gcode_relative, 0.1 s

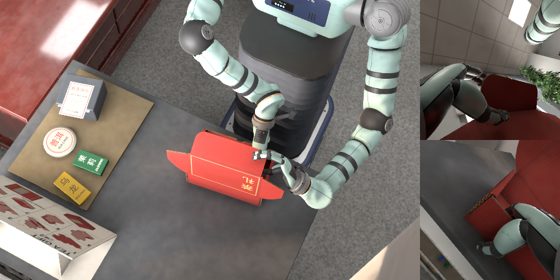R 429 67 816, -4 0 -100, 99 16 -4, 22, tips 13 22 105, 18 57 105, 3 57 105. L 548 92 1027, 36 -93 -1, 21 9 -97, 53, tips 13 -7 104, 18 -72 105, 3 -73 105. Base. Camera 1112 246 2420, -37 -19 -91, -45 89 0

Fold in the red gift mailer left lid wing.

T1 G91 G1 X0.0 Y0.0 Z0.0 A0.0 B0.0 C0.0 S24.0
T2 G91 G1 X0.0 Y0.0 Z0.0 A0.0 B0.0 C0.0 S52.9
